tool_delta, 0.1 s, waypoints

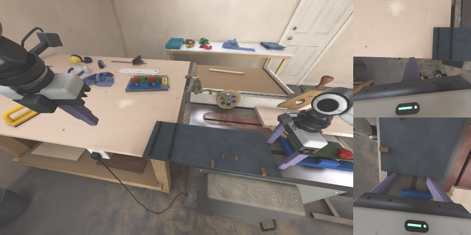R 405 439 248, 1 100 0, 16 0 99, 103. L -261 260 256, 0 95 31, 100 0 0, 0. Base. Head 0 44. Camera 1373, 0 69 72, 100 0 0

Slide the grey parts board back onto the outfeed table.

R566503498500502500500 L500499500500500500501 B500500500 E505499
